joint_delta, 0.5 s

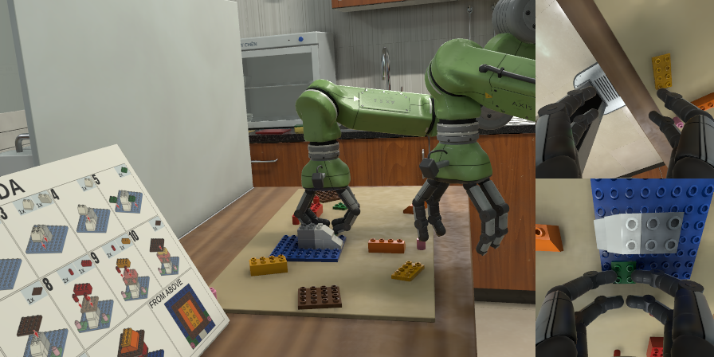R joints -19 25 -9 84 135 126 149, 513 -50 23, -1 -1 -100, 100 10 -1, 16, tips 18 -17 131, 18 16 131, -18 9 129, -18 -9 129. L joints -24 -50 46 109 131 133 -55, 264 116 75, 0 0 -100, 87 -50 0, 84, tips 18 52 147, 18 -48 147, -18 -47 147, -18 45 146. Torso joints 773. Base. Camera 234 1015 366, 35 -92 -20, -94 -34 -8

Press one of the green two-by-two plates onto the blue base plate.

R500502493483518470518485t500503499i500495498m500500500r500500500 L502501501498500501498472t500485491i500514486m500513486r500490487 B500500500
